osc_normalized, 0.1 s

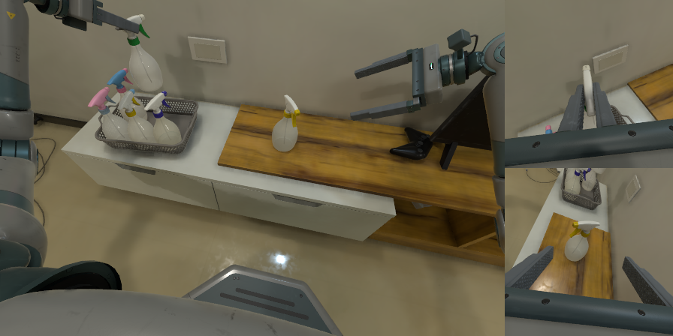R 678 -144 625, 18 80 -57, 96 -2 28, 128. L 721 506 714, 78 -26 -57, -31 -95 1, 16. Camera 126 17 975, 58 13 -80, 22 -97 0

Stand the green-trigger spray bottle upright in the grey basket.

[0.000, 0.002, 0.000, 0.000, 0.000, 0.000, -1.00, 0.010, 0.026, -0.137, 0.000, 0.000, 0.000, 1.00]
